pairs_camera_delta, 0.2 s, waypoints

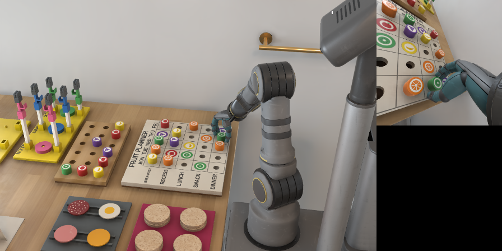R 111 33 1642, 1 83 56, -58 -45 68, 41, tips 13 13 105, 20 66 105, 6 66 105. Base. Camera 984, -1 -83 -56

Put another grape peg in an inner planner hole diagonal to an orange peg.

position x=-9 y=-21 z=-16 grip=+1 thumb thumb_x=+0 thumb_y=+0 thumb_z=+0 index index_x=+0 index_y=+0 index_z=+0 middle middle_x=+0 middle_y=-1 middle_z=+0 | base forward=+0 left=+0 turn_left=+0.0
